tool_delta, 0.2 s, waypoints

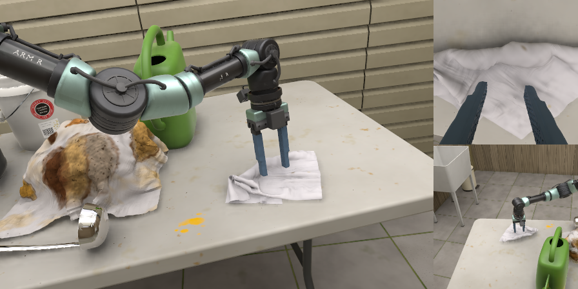R 80 410 634, 6 99 -13, 90 0 43, 46. Camera 444, -6 47 88, 99 12 0

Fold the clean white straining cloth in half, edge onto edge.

R464503478500500500481
